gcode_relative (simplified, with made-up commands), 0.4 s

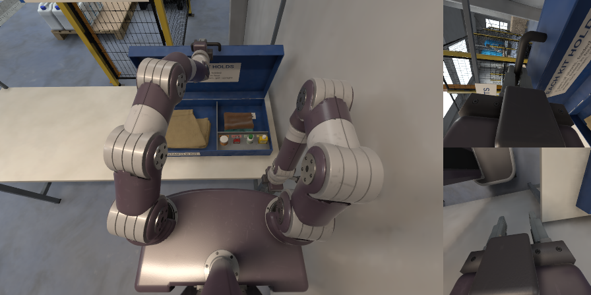R 224 -210 967, -1 0 -100, 100 1 -1, 50. L 763 79 1279, 99 0 -16, -16 1 -99, 14. Base. Head 0 62. Camera 9 -2 1747, 47 0 -88, 0 -100 0

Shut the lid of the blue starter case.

T2 G91 G1 X-20.4 Y-0.1 Z-6.5 A-0.1 B0.3 C0.0 S9.7
